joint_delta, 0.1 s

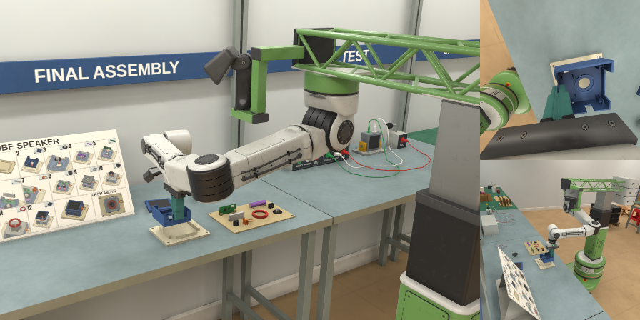R joints -97 79 94 107 -78 -89 82, 643 283 90, 0 1 -100, 100 -3 0, 2. Torso joints 376. Base. Camera -604 937 732, 78 -55 -31, -57 -82 3

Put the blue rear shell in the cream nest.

R514483509521516502454499 B500500500
